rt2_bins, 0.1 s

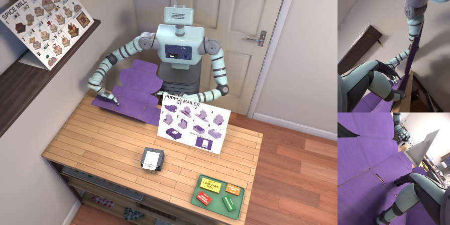R 416 -434 903, 2 3 -100, 22 98 3, 81, tips 13 -10 103, 17 89 104, 3 90 105. L 343 -99 938, -16 -75 -64, -4 65 -76, 42, tips 12 -12 105, 18 -66 105, 4 -67 105. Base. Camera 1622 237 2446, -60 -13 -79, -17 98 -3

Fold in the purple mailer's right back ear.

0 128 128 128 128 128 128 29 128 128 128 128 128 128 128 128 128 128 128 128 128 128 128 123 128 128 128 128 128 128 128 128 128 128 128 128
